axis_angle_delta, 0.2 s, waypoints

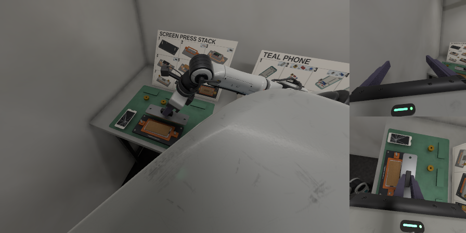R 409 -262 87, 41 18 -89, 43 -90 2, 17. L 361 384 427, 91 -41 -11, -41 -91 0, 128. Base. Head -42 52. Camera 125 -51 506, 45 -41 -79, -68 -74 0

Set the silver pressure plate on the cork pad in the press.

right position: -0.2 1.6 0.1; rotation: 0.38 -0.86 0.33 0.1; gripper: 0.0
left position: 0.0 0.0 0.0
base: 0.0 0.0 0.0
head: 0.1 0.0
